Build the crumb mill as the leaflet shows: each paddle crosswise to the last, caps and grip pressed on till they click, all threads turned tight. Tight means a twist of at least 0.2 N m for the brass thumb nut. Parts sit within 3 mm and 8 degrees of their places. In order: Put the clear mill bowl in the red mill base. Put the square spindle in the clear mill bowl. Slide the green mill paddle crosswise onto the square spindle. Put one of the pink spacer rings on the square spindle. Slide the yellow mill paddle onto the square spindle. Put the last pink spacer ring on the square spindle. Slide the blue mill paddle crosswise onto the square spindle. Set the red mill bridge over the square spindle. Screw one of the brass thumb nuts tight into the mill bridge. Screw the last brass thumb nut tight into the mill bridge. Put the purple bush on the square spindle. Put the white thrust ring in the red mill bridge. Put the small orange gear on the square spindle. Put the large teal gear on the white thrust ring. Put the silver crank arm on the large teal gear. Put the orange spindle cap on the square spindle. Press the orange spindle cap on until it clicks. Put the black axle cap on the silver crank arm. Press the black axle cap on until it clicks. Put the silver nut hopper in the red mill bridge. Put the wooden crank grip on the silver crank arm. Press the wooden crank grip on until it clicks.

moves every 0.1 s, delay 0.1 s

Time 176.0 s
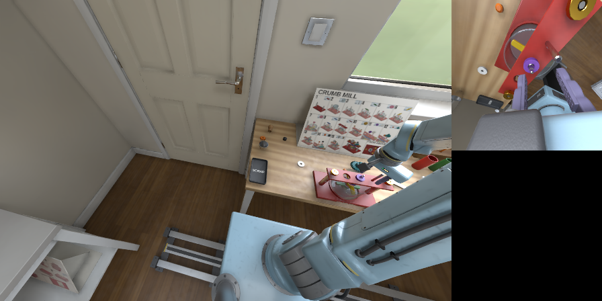C554 R631628319500600500554500416044e587524272

R482499518
R473504527
R466506534
R461508539
R461512539
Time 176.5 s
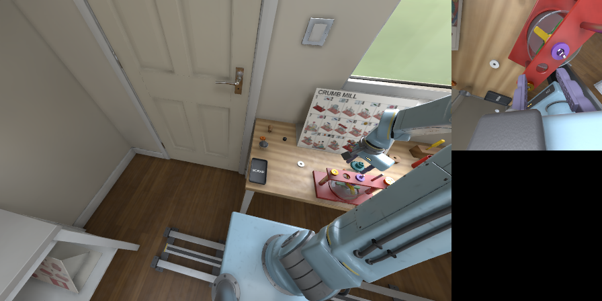C554 R617628332500600500554500416044e584525280

R462522538
R466532534e506515534
R472540529
R476545524
R480543519
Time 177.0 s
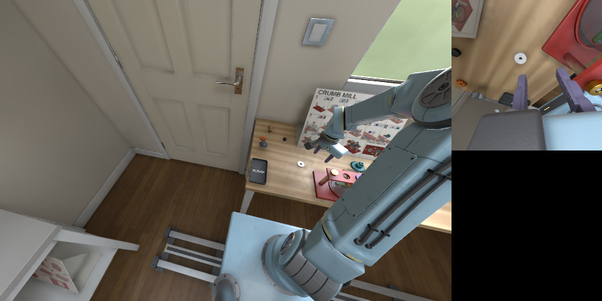C554 R599644351500600499554499416044e585534299

R485537514
R493526508
R497518504
R500509501
R500503500
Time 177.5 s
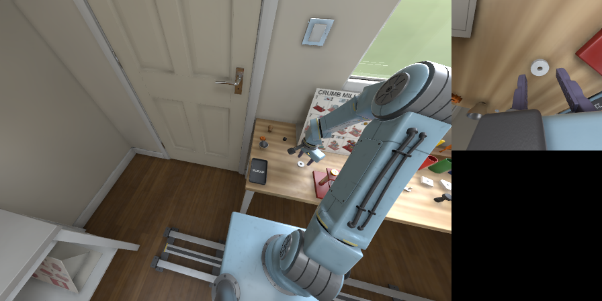C554 R593660356500600500554500416044e586542310

hold
hold
hold
R499504497
R498509495
R498513496
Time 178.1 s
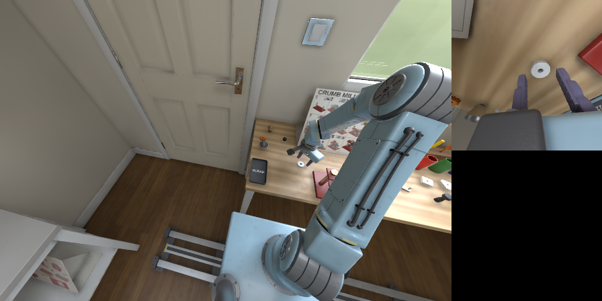C554 R593662355500600500554500416044e586542311

R499514497
R500512497
R501507498
R501503498
hold
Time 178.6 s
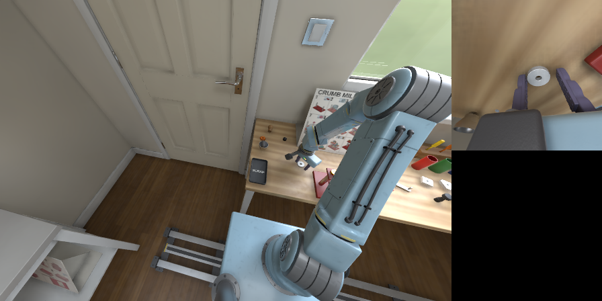C554 R593667354500600500554500416044e587545313

hold
R501502500500500500460
R501502500500500500490
R501502500500500500490
R501502500500500500464
hold
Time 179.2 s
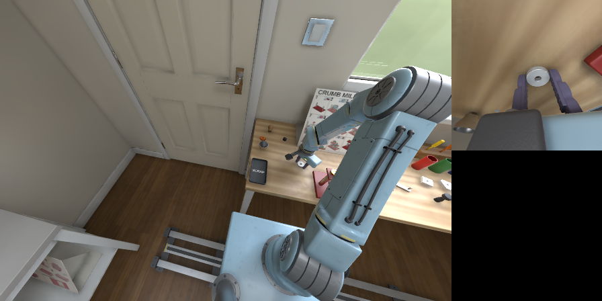C554 R593667354500600500554500416034e587545313

hold
hold
hold
R500497500
R500489500
